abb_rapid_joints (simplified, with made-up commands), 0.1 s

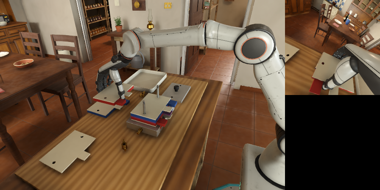R joints 1 28 71 -10 53 -9, 804 33 122, -1 12 -99, 100 -9 -3, 115, tips 20 -2 178, 30 133 179, 5 136 178, -18 139 173, -40 135 152. Torso joints 379. Base. Camera 302 627 566, 41 -75 -52, -89 -46 -5
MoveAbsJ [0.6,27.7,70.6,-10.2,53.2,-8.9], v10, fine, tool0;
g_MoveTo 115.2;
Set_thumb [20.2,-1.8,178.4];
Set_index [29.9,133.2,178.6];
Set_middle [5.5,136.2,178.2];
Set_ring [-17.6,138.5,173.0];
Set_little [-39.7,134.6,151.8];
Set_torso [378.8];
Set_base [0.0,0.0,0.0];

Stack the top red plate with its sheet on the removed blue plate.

MoveAbsJ [0.6,34.7,64.0,-9.9,51.6,-8.2], v300, fine, tool0;
g_MoveTo 100.1;
Set_thumb [19.1,35.4,179.5];
Set_index [29.0,112.2,179.6];
Set_middle [5.7,126.6,178.3];
Set_ring [-17.6,131.8,173.4];
Set_little [-39.2,134.2,152.0];
Set_base [-0.1,-0.1,0.0];
